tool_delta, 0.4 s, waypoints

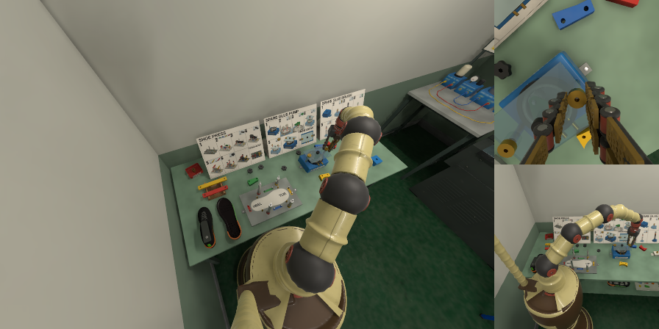R 537 864 704, 1 100 0, 97 0 -23, 24. Base. Camera 1014, 0 84 55, 100 0 0

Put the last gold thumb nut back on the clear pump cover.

R500500500500500500515 B500500500
